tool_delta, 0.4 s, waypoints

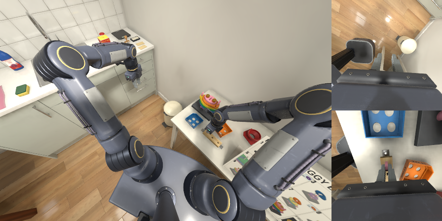R 287 694 276, 0 100 0, 76 0 65, 7. L -190 530 539, 0 100 0, 37 0 93, 29. Base. Camera 749, 0 85 53, 100 0 0

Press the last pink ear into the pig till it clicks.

R507513412500500518493 L500499499 B500500500
